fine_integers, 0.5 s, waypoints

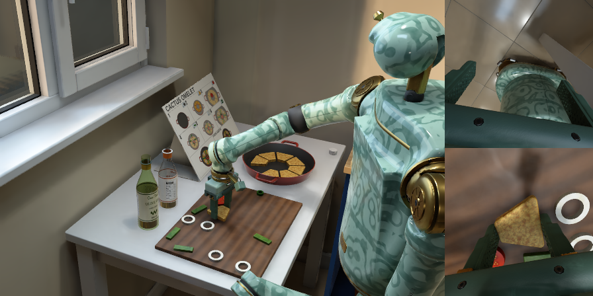R 458 -304 800, 0 -1 -100, 59 81 -1, 55. L 377 165 709, 0 0 -100, 0 -100 0, 110. Base. Camera 442 931 1662, 1 -89 -46, -100 -4 4
45759,-30395,79963,-9710,-29865,107,5526,37701,16494,70935,-31413,0,16,11000,0,0,0

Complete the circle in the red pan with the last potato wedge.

42755,-37206,84138,-11344,-29317,105,5227,37701,16500,70935,-31409,5,7,11000,12,13,3
